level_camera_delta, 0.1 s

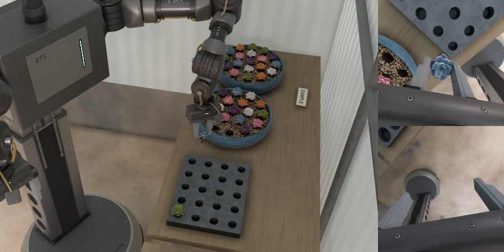R -352 804 588, 0 100 0, -64 0 -77, 110. L 67 1129 1166, 0 100 -1, -94 0 -33, 35. Base. Camera 1289, 1 69 73, 100 -2 0

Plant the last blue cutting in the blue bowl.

R500500500 L523500558500513500498 B500500500
